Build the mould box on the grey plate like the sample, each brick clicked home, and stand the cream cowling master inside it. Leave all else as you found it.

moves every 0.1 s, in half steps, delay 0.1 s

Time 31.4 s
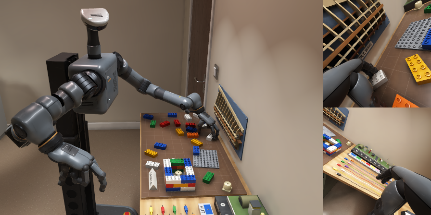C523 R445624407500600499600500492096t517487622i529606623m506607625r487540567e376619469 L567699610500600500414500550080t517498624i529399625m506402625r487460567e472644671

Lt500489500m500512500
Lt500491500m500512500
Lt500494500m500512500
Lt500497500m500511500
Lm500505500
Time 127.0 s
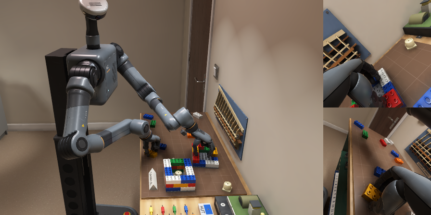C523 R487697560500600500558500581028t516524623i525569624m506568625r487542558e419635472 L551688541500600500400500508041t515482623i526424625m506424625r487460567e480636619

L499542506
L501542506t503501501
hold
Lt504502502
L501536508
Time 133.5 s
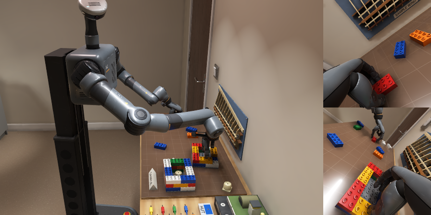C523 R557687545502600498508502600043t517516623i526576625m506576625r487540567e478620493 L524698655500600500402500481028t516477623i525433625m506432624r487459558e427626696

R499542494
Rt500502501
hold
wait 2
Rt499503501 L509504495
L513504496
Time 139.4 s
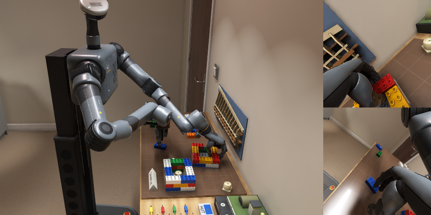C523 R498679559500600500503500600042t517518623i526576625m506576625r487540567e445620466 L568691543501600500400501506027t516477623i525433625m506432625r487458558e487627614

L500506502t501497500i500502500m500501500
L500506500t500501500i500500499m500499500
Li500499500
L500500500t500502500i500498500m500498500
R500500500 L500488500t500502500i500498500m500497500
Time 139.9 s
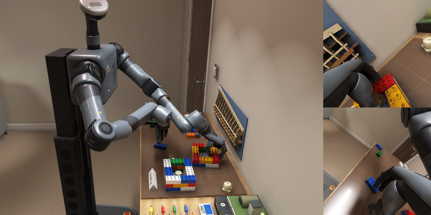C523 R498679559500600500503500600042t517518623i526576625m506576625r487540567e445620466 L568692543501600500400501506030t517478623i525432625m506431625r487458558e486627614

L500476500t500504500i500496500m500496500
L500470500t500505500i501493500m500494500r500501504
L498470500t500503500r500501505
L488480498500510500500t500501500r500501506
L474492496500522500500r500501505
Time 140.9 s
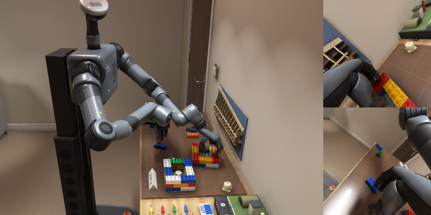C523 R498679559500600500503500600042t517518623i526576625m506576625r487540567e445620466 L561686542502600500404502528042t516483623i526424625m506424625r487460566e487630624

L496532501
L494542501
L493550503m500497501
L493548503i500501500e497504493
L493546503m500497502
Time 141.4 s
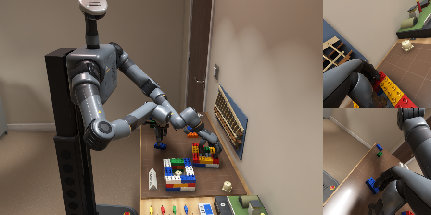C523 R498679559501600500502500600042t517518623i526576625m506576625r487540567e446620466 L560689542506600498405506530042t517483623i526423624m506425623r487460566e486632625

Lm500498503
Lm500497503
Li500503501m500497504
L495518505504494513500
L494482509504488513500m500496504
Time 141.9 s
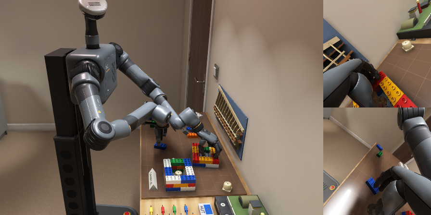C523 R498679559501600500502500600042t517518623i526576625m506576625r487540567e446620466 L560689542507600498405507530042t516483623i526423624m506425623r487460566e486632625

L500470536504478511500
L503472571501466506500i500504500m500501500
R497498506 L502486602499460504500i500500499m500503498e491514555
L504494616500458502500e486516563
L508498619500456502500i500498500e482518560
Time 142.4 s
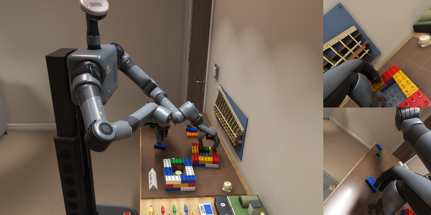C523 R498679559500600500503500600042t517518623i526576625m506576625r487540567e445620466 L559684555501600500400501507042t517483623i526426625m506422626r487460566e485634633

L508502615502456502500e479516553
R509500506500498500500 L508502613502456502500e478514549
R519500519 L506502614500456500500e477512545
R536502542 L504504616500458500500e477508545
R555502561500498500500 L506504618500458502500e479506543
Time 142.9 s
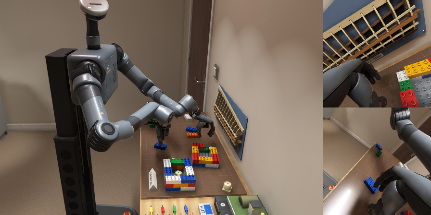C523 R500679561500600500502500600042t517518623i526576625m506576625r487540567e448622468 L560684587500600500406500466042t516483623i526424625m506424625r487460566e478638648

R571504576 L508506617500466502500e478504547
R580508584500498500500 L508506613500478500500e475500553
R584510586500498500500 L508506615502488500500e472494560
R581510588 L506504616e470490564
R581514590500498498500 L504506616e467486566
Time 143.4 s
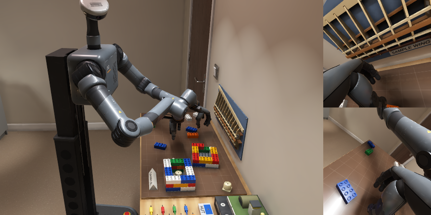C523 R521681584499600500500500600042t517518623i526576625m506576625r487540567e471628493 L562685622500600500418500442042t516483623i526424625m506424625r487460566e469638666

R579518587500496498500 L504506616e466482561
R576522581 L506506614e467480557
R569524574500498498500 L507508612e470480552
R552522555 L505510612e470478548
R535518536 L504508614e473476544
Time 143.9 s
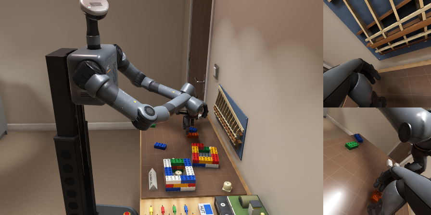C523 R540686605499600499497501600042t517518623i526576625m506576625r487540567e483625518 L562687650499600500418499443042t516483623i526424625m506424625r487460566e462634679

R520512517 L505508608e476478537
L505510598e481480527
L505508574
L502506549
L500504526
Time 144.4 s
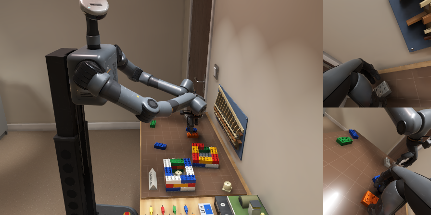C523 R545688610500600500497500600042t517518623i526576625m506576625r487540567e484622527 L563690679499600500418499443042t516483623i526424625m506424625r487460566e456628688

L500500510500500498500
L500500502
hold
hold
hold
R500508502500498500500
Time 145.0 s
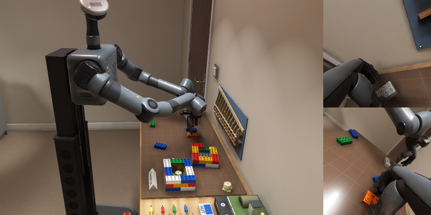C523 R545688610500600500497500600042t517518623i526576625m506576625r487540567e484623527 L563690681500600500418500443042t516483623i526424625m506424625r487460566e456628688

R499518504500496500500
R499526504 L498500502
R500530502
R498526500 L500500498
R500520498t500503500i500497500m500496499
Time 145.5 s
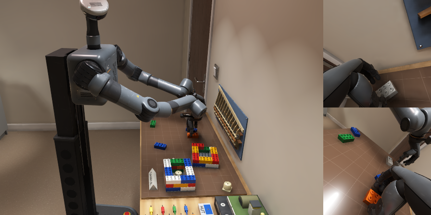C523 R545694611500600500495500600042t517518623i526576625m506576625r487540567e483623532 L563690681500600500418500443042t516483623i526424625m506424625r487460566e456628688

R500514498t500508500i499491500m500491499
R500508500t500512500i499488500m500487500
Rt500501500i500499500m500499500
Rt500504499i500499499m500500499r500500498
Rt501506499i500499499r500500497
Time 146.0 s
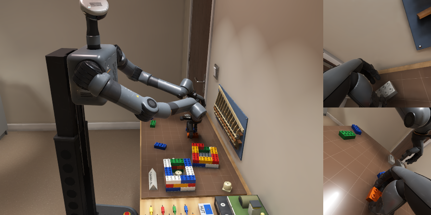C523 R545697610500600500495500600030t517522624i526569625m506569625r487540567e483624533 L563690681500600500418500443042t516483623i526424625m506424625r487460566e456628688

Rt501507499i500496499m500497499
R500498500r500500497
R500484498r500500497
R503468494500502500500
R513454472500504500500r500500497
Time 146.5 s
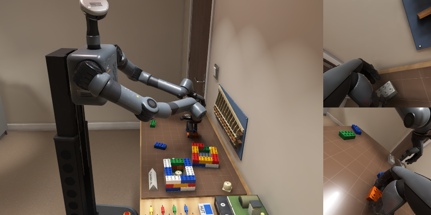C523 R545696610500600500495500600028t517524623i526569625m506569624r487541562e483624532 L563690681500600500418500443042t516483623i526424625m506424625r487460566e456628688

R521448445500506500500
R531452420502506500500
R537464407502506502500r500501498
R542478399500506502500e504482450
R542486399500506500500e505480456
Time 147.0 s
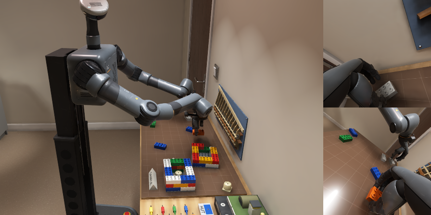C523 R552684594500600500500500600028t517524623i526569625m506569624r487541559e484622518 L563690681500600500418500443042t516483623i526424625m506424625r487460566e456628688

R539494405500504500500
R534500416500504500500
R524504437500504500500
R517504458
L500500502
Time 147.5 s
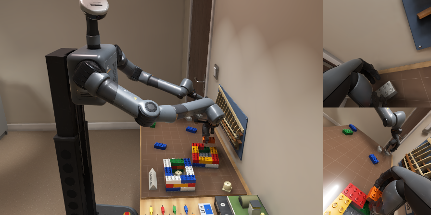C523 R562683570500600501505499600028t517524623i526569625m506569624r487541558e485618509 L563690681500600500418500443042t516483623i526424625m506424625r487460566e456628688

R502500498
hold
hold
R500500498500502500500
L500498498
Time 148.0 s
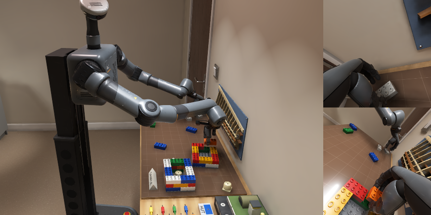C523 R563683569500600500505500600028t517524623i526569625m506569624r487541558e485618510 L563690681500600500418500443042t516483623i526424625m506424625r487460566e456628688

R500504500
R502514502498500500500
R504522503
R504524501
R500522500
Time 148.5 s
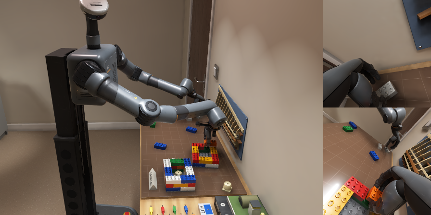C523 R563686569500600499506501600028t517524623i526569625m506569624r487541558e486618512 L563690681500600500418500443042t516483623i526424625m506424625r487460566e456628688

R496516497
R495510495
R495506495
R496504497
R496504497
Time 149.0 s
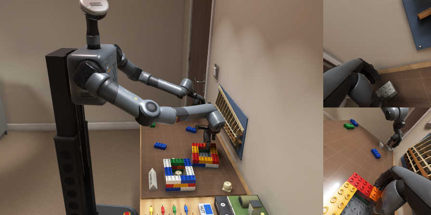C523 R563690568500600500506500600028t517524623i526569625m506569624r487541558e485619513 L563690681500600500418500443042t516483623i526424625m506424625r487460566e456628688

R498504498t500503500i500498500m500499500
R500504498t501500500i500501500m500500501
Rt500499500m500501500
R500500500t500498500i500502500m500502500
R500490500t500497500i500502500m500502499 L500500500
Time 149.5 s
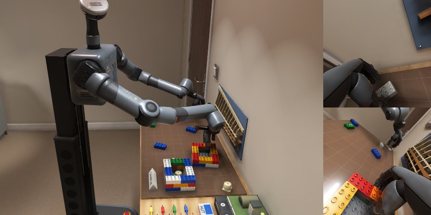C523 R563690568500600500506500600030t517524624i526571625m506570625r487541558e485619513 L563690681500600500418500443042t516483623i526424625m506424625r487460566e456628688

R500476500t500497500i500503500m500503500
R500470500t500495500i500504500m500504500r500499503
R500470500m500504500r500499505
R501476492500506500500i500502500r500499506
R503486478500520500500i500501500m500501500r500500505
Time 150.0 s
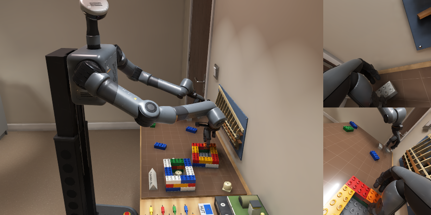C523 R563684568500600499506501600039t517519624i526575625m506575624r487541561e485618510 L563690681500600500418500443042t516483623i526424625m506424625r487460566e456628688

R505498470500528500500r500500504
R505502466500530500500e482506459
R502508474500524500500
R500516486500512500500
R499526496500504500500
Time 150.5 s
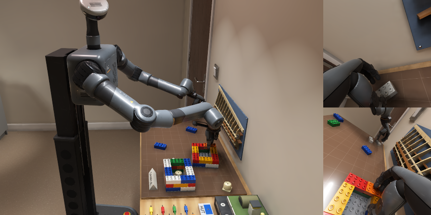C523 R564684561500600499529501596042t517518624i526576625m506576624r487540566e481620500 L563690681500600500418500443042t516483623i526424625m506424625r487460566e456628688

R500532498 L500502502
R499542492
R498550488i500503500m500503502
R498550486i500505501m500503504
R498548486m500503505 L509504497
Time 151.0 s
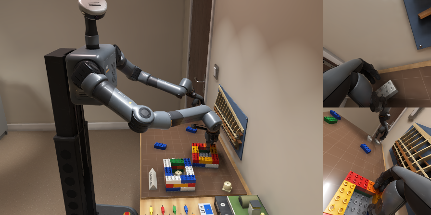C523 R564686561502600502529498596039t517518624i526572624m506574621r487540567e480622502 L562690681500600500418500443042t516483623i526424625m506424625r487460566e456628688

Ri501507501
Ri501508501m500504506
hold
R498526488493502509500i501509501m500505507
R496490489493504509500i501510501m500505507
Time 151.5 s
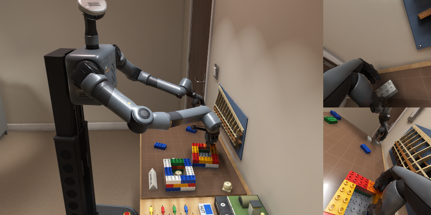C523 R564686561503600503529496596040t517518624i526573624m506575622r487540567e480622501 L562690681500600500418500443042t516483623i526424625m506424625r487460566e456628688

R480472509493506507500m500504506
R455474539495508503500i500499500
R436482569498508502500i500495500m500498498
R437492593498508500500m500496496 L493496503
R451500608500510500500m500497496
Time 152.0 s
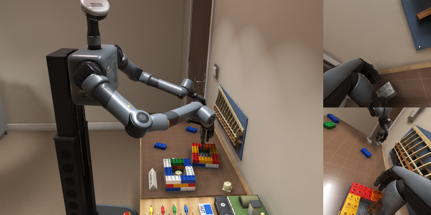C523 R556682568500600500535500594045t517518624i526579625m506579629r487540567e476624495 L564690681500600500418500443042t516483623i526424625m506424625r487460566e456628688

R462508611500510502500 L502504502
R472510611500510500500
R478510612500510500500e514514567
R484512615500510500500e516508577
R492512614500510498500 L498498498
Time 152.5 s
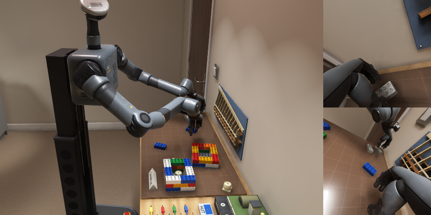C523 R544683600499600500544501590042t517517624i526577625m506576625r487540567e478629513 L563690681500600500418500443042t516483623i526424625m506424625r487460566e456628688

R503516608500510498500
R517518598500510498500
R522518576500508498500
R520514550502506498500
R517508523e507480533
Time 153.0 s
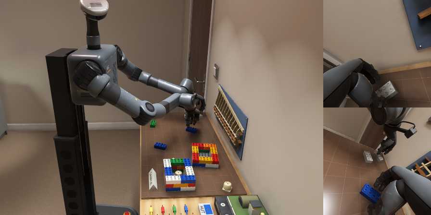C523 R547688626500600499551501586042t517517624i526577625m506576625r487540567e480627537 L563690681500600500418500443042t516483623i526424625m506424625r487460566e456628688

hold
hold
R500502498
hold
hold
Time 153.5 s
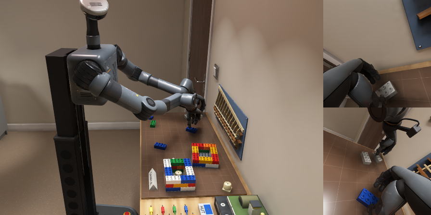C523 R548688628500600500552500585042t517517624i526577625m506576625r487540567e481625538 L563690681500600500418500443042t516483623i526424625m506424625r487460566e456628688

hold
R498508500
R498518500e503496505
R498526502498500500500e507490505
R500528500e507488507
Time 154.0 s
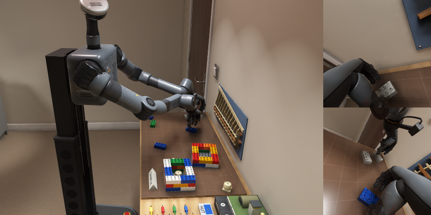C523 R548691628500600500552500585042t517517624i526577625m506576625r487540567e481624539 L563690681500600500418500443042t516483623i526424625m506424625r487460566e456628688

R500526500e503492509
R500520498t500502500i500496500m500497500e503494507
R500512500t500508500i499490500m500492500e503494505
R500506498t500511500i499487499m500488500e504494503
R500502500t500511500i499493499m500493500e502496500
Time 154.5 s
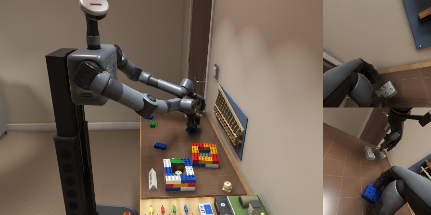C523 R548697628500600499552501585037t517520624i526573625m506573625r487540567e482623541 L563690681500600500418500443042t516483623i526424625m506424625r487460566e456628688

Rt500499500i500498500m500498500
Rt501504499i500497499m500499499
Rt501507498i500495499m500497498r500500497
R500498498
R502486498t501508498i500495499m500496499r500500497e509488491
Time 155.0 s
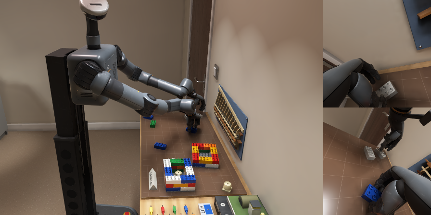C523 R548697628500600499552500585028t517523624i525567625m506568624r487540565e483622541 L563690681500600500418500443042t516483623i526424625m506424625r487460566e456628688

R509472493500496500500r500500497e521472485
R530460474500490500500r500500497e523466481
R550454451502488500500m500497499r500500497e522466477
R554456428502486502500e520470463
R551460409500486502500r500501498e518476450
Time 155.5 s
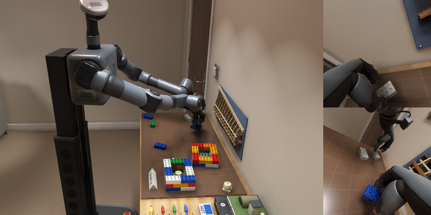C523 R556688621500600500546500589028t517523623i525567625m506568625r487540560e487616537 L563690681500600500418500443042t516483623i526424625m506424625r487460566e456628688

R543466397500486500500e514482439
R537472393500486500500e505490440
R530478389500486502500r500501499
R524482388500486502500
R520484386500484500500
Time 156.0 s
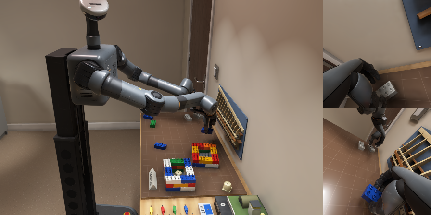C523 R567680593500600500534500594028t517523623i525567625m506568624r487542559e490612521 L563690681500600500418500443042t516483623i526424625m506424625r487460566e456628688

R514488385500484500500
R508492384500486502500
R502492383500486502500
R496494384500486500500e488490449
R490498387500486500500e486490449
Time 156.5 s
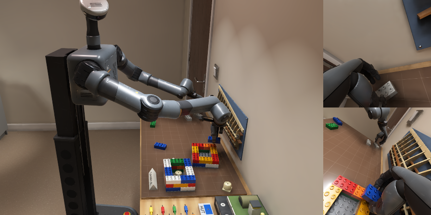C523 R570677561500600500520500598028t517523623i525567625m506568625r487542558e488610506 L563690681500600500418500443042t516483623i526424625m506424625r487460566e456628688

R480500398500486502500e485494453
R472504408500486502500
R474502435500490500500
R478502462500494500500
R488502484
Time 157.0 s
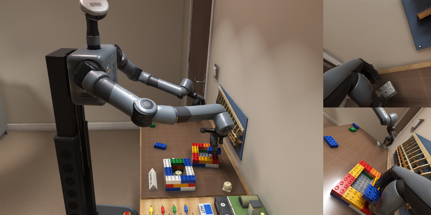C523 R564677537500600500509500600028t517523623i525567625m506568624r487542558e482610491 L563690681500600500418500443042t516483623i526424625m506424625r487460566e456628688

R496500497500498502500 L500500502
hold
hold
R500512498 L500508500500498500500
R500522498 L498518500
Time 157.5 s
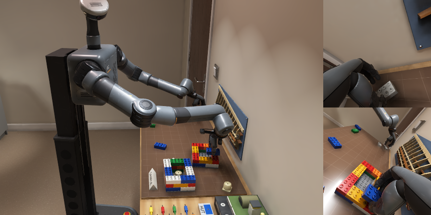C523 R564678536500600500507500600028t517523623i525567625m506568624r487542558e482610492 L563691681500600500418500442042t516483623i526424625m506424625r487460566e456628688

R500526500 L498528500
R500526502 L500532498
R498520502 L500528500
R498514500498500498500 L500518500t500498500i500503500m500503500
R500508498 L500510500t500492500i499509500m500508500
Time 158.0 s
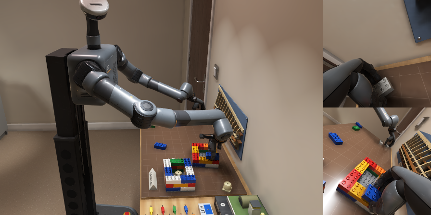C523 R564684536500600500508500600028t517523623i525567625m506568624r487542558e483612494 L563698681500600500419500442042t516483623i526424625m506424625r487460566e456630686

R501504496 Lt500488500i499512500m500512500
R502502498 L500502500t500489500i499506500m500507500
R504502501 L500504500t500501500m500501500
R504502503 Lt501497499i500503499m500501499
R502502502t500507499 L500506500t501494498i500505498m500503498r500500497
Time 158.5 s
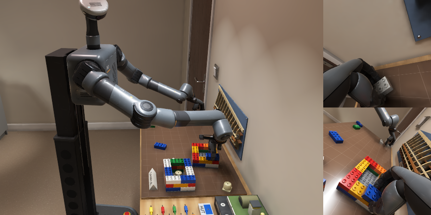C523 R564685536500600500507500600028t517523623i525567625m506568624r487542558e483613495 L563698681500600500419500442029t516477624i525431625m506431625r487460566e456631685

R500502502 L500506500
R500504500t500505499i500496499 Lt501493499i500505499m500504499r500500497
Rt500502500i500499500m500499500 L498504502r500500497
Rt501500500i500501500m500501500 Lr500500497
Rt500499500i500502500m500502500 Lr500500497
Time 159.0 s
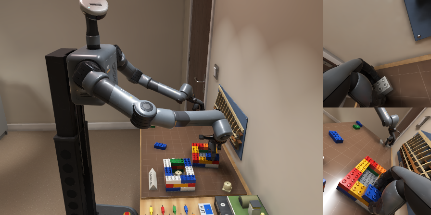C523 R564685536501600500508500600029t517522623i525567625m506568624r487542558e482613495 L563699681500600500419500442027t517476623i525432625m506432624r487460562e456631685

Rt500498500i500502500m500502500
Rt500497500i500503500m500503500 L498504502r500499498
Rt500495500i501507500m500507500r500500501
Rt500497500m500508500r500499504
Rm500508500r500499505 Lt500493499r500499499
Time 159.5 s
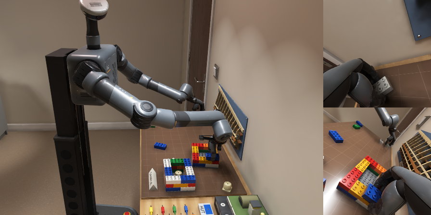C523 R564685536501600500508500600038t517518624i526573625m506573624r487542559e483613495 L563699681500600500419500442027t517476623i525432625m506432624r487459559e456631685

Rr500499505
Rm500502501r500499504
R500496500m500498501r500499503
R500492500m500497500
R500484500r500500501 L498504500
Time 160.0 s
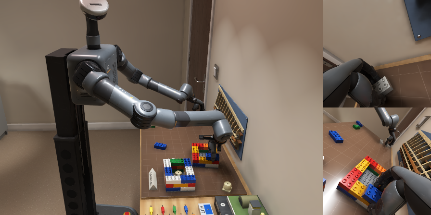C523 R564685536500600500508500600043t517518623i526576625m506578625r487540566e482613495 L563699681500600500419500442027t516476624i525432625m506432624r487458558e456631685

R500474500r500500501
R502470500
R502472502
R502482514
R504492529
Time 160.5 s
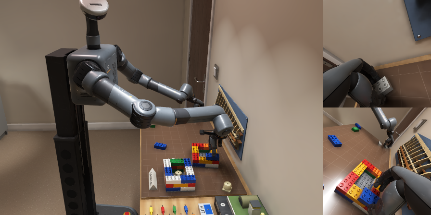C523 R564678537501600500508500600042t517518623i526576625m506576624r487540567e482611492 L563699681500600500419500442027t516476624i525432625m506432624r487458558e456631685

R507502535e513494518
R505506531
R503512519
R501522508
R500528502
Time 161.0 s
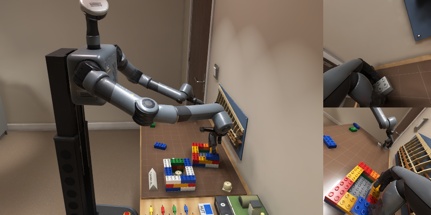C523 R565680544500600500507500600042t517518623i526576625m506576624r487540567e484610496 L563699681500600500419500442027t516476624i525432625m506432624r487458558e456631685

R500530498
R498538498
R499542496
R499542496 L506504501
hold
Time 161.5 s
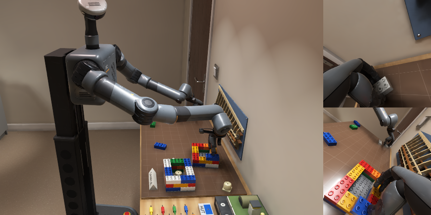C523 R565682544502600498508502600043t517516623i526576625m506576624r487540567e485611499 L562699681500600500419500442028t516476624i525432625m506432625r487458558e456631685

R499542494506498503500
Rt499502501
hold
Rt498502502
hold
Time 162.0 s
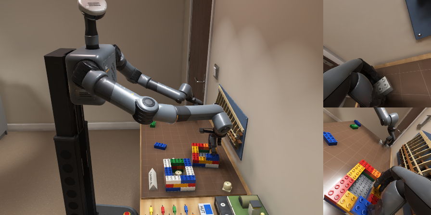C523 R565682544501600497507503600043t518516623i526576625m506576624r487540567e485611500 L562699682500600500419500442028t516477624i525433625m506432624r487458558e456631685

L509506497
Rt498503501 L513508494
L517508493
R499542492
Rt498503500
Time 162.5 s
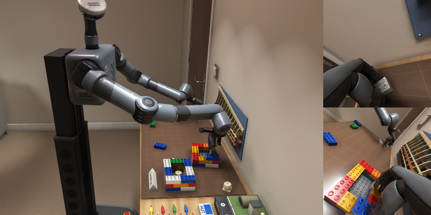C523 R565682544501600497507503600043t517517624i526576625m506576624r487540567e486611500 L562699682500600500419500442027t515477624i525433625m506433624r487458558e457631685

hold
hold
R499506494508496503500 L509494493500504502500
R491474491508492503500t498503500 L510478487500510502500t503492499
R470462483508488499500 L508460463502518500500e499480518
R433470475504484499500t501499500 L500450433500526498500e504480515
